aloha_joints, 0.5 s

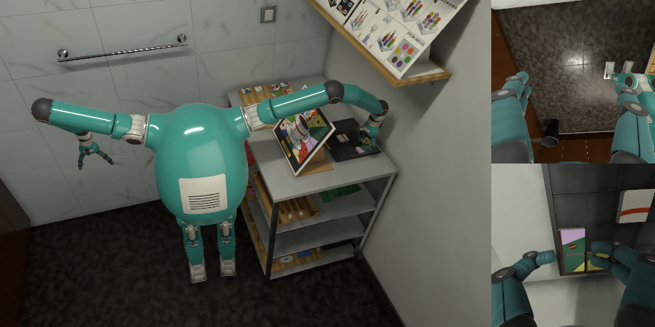R joints 58 122 -121 64 -16 57 92, 68 -793 914, 7 2 -100, 99 13 7, 48, tips 0 -33 130, 12 32 131, -12 32 131. L joints 40 117 -78 121 -88 36 -74, 223 520 811, 0 0 -100, 0 -100 0, 126, tips 0 75 145, 12 -74 147, -12 -74 147. Torso joints 468. Base. Camera -1109 -18 2109, 68 -11 -72, -15 -99 1
[0.696, 2.046, -1.362, 2.109, -1.530, 0.633, -1.283, 1.00, 0.000, 0.075, 0.145, 0.012, -0.074, 0.147, -0.012, -0.074, 0.147, 1.014, 2.130, -2.108, 1.109, -0.273, 0.991, 1.606, 0.38, 0.000, -0.033, 0.130, 0.012, 0.032, 0.131, -0.012, 0.032, 0.131, 0.468, 0.000, 0.000, 0.000]

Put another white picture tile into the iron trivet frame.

[0.699, 2.041, -1.358, 2.105, -1.528, 0.640, -1.282, 1.00, 0.000, 0.075, 0.145, 0.012, -0.074, 0.147, -0.012, -0.074, 0.147, 1.013, 2.127, -2.102, 1.107, -0.277, 0.993, 1.612, 0.38, 0.000, -0.033, 0.130, 0.012, 0.031, 0.131, -0.012, 0.031, 0.131, 0.468, 0.046, 0.005, 0.000]
